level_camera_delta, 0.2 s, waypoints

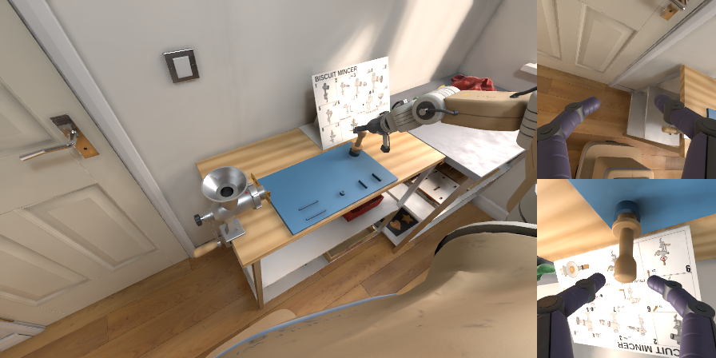R 362 480 655, -1 71 70, -100 0 -1, 46, tips 0 -31 146, 0 31 147. L -532 317 96, -10 72 68, 68 -45 58, 60, tips 0 39 146, 0 -38 146. Base. Head -29 49. Camera 624, 0 75 66, 100 0 0

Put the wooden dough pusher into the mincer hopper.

R499515516500500500491t500505500i500495500 L500500501500500500501t500500500i500500500 B500500500
